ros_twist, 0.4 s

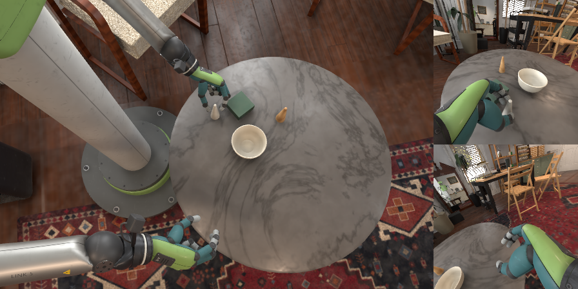R 391 -244 234, 39 65 -65, 86 -52 0, 38, tips 15 20 124, 24 73 125, 6 73 125, -10 40 66, -21 39 60. L 334 130 59, 23 -61 -75, -93 -35 0, 25, tips 15 -28 124, 23 -69 125, 6 -68 125, -10 -40 65, -22 -39 59. Camera 420 -251 930, -6 28 -96, 98 21 0

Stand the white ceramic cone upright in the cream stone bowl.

right_twist: {linear: {x: 0.000, y: 0.000, z: 0.000}, angular: {x: 0.00, y: 0.00, z: 0.00}}
right_gripper: {position: 0.038}
right_thumb: {thumb_x: 0.000, thumb_y: 0.000, thumb_z: 0.000}
right_index: {index_x: 0.000, index_y: 0.000, index_z: 0.000}
right_middle: {middle_x: 0.000, middle_y: 0.000, middle_z: 0.000}
right_ring: {ring_x: 0.000, ring_y: 0.000, ring_z: 0.000}
right_little: {little_x: 0.000, little_y: 0.000, little_z: 0.000}
left_twist: {linear: {x: 0.003, y: 0.000, z: -0.001}, angular: {x: 0.00, y: 0.00, z: 0.00}}
left_gripper: {position: 0.016}
left_thumb: {thumb_x: -0.002, thumb_y: -0.002, thumb_z: 0.002}
left_index: {index_x: 0.000, index_y: 0.017, index_z: 0.000}
left_middle: {middle_x: 0.001, middle_y: 0.010, middle_z: 0.001}
left_ring: {ring_x: 0.002, ring_y: 0.000, ring_z: 0.008}
left_little: {little_x: 0.000, little_y: 0.000, little_z: 0.008}
